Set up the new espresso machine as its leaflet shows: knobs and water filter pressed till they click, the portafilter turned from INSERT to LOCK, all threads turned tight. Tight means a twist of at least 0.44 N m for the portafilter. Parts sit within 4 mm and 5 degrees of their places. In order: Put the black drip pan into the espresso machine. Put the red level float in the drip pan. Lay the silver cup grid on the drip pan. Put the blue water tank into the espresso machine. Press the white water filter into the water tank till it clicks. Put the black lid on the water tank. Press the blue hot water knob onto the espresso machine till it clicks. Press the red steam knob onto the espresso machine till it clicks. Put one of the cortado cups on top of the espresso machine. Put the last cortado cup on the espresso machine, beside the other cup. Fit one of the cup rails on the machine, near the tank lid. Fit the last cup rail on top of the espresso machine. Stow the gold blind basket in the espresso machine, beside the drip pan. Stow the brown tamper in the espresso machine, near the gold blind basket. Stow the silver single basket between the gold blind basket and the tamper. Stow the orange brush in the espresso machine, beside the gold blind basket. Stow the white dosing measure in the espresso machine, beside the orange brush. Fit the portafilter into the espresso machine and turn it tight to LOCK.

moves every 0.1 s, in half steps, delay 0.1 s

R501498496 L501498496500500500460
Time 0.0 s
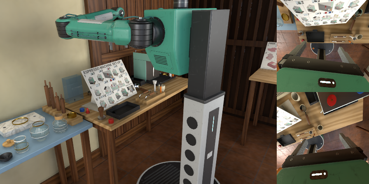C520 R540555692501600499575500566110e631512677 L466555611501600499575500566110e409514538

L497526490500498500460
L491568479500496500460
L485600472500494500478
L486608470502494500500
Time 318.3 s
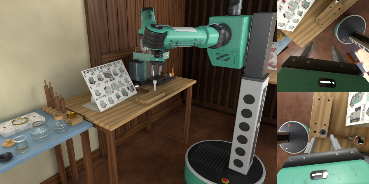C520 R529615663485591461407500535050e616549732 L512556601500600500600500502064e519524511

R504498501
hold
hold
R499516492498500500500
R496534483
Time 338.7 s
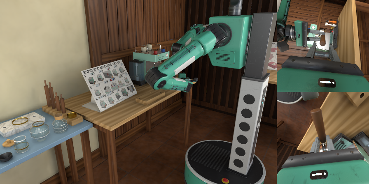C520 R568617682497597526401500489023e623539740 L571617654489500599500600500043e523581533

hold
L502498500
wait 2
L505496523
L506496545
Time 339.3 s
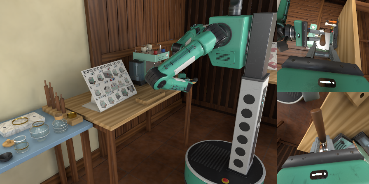C520 R568617682497597526401500489023e623539740 L571617654489500599500600500043e523581533

L505494557
L501496557498500502500
L500498550
L496498544e494504544
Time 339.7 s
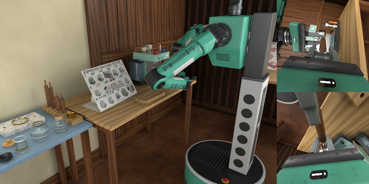C520 R568617682497597526401500489023e623539740 L571616666489500599500600500043e522586544

L497498536
L500498528
L502498514
hold
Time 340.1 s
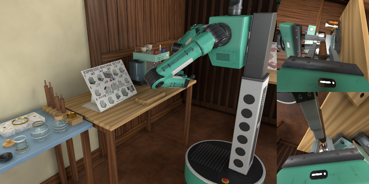C520 R568617682497597526401500489023e623539740 L571616673489500599500600499043e522586550

hold
R502496500
hold
L502498500500500500460
L502498500500500500460
L502498500500500500462
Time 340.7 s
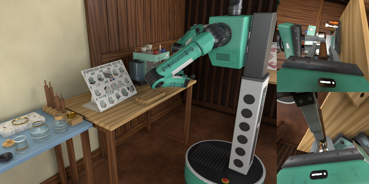C520 R568617682497597526401500489023e623539740 L571616673489501599500600499027e522586550

hold
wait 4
R502500498500500500520
hold
hold
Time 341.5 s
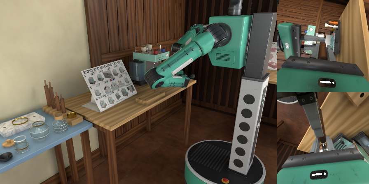C520 R568617682497597526401500489023e623539740 L570616673489501599500600499024e522586550

hold
hold
hold
hold
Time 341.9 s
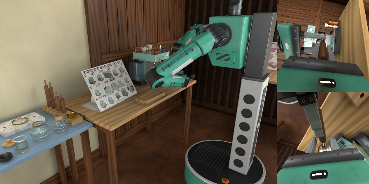C520 R568617682497597526401500489043e623539740 L570616673489502599500600498024e522586550

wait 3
R502490498
R503474494
R504452486
R505430480
